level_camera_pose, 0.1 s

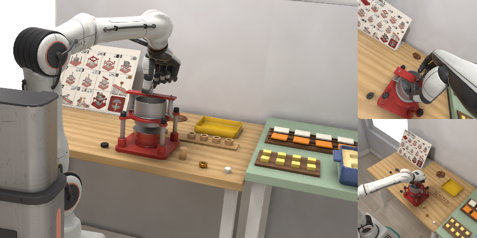R -65 390 1536, -10 99 11, 28 -8 96, 24, tips 24 35 155, 24 98 156, 9 62 105, -14 57 94, -30 55 85. Base. Camera 596, 2 30 95, 100 -8 0
R484598634490599511528492596024t500500500i500500500m500500500r500500500l500500500 B500500500

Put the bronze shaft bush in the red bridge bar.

R483594634490599511528492596024l501500499
